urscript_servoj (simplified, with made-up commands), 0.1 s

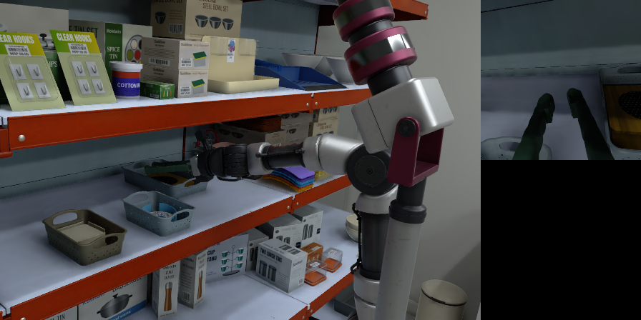R joints -17 0 -11 105 99 7 75, 660 99 1329, 94 22 -26, 25 -97 6, 18. Torso joints 139. Camera -253 906 1691, 59 -77 -26, -78 -62 8
servoj([-0.3053, 0.0023, -0.1944, 1.8410, 1.7323, 0.1175, 1.3079])
rq_move(207)
set_torso([0.139])

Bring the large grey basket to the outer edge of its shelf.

servoj([-0.3440, 0.0103, -0.2105, 1.8280, 1.8960, 0.0253, 1.1850])
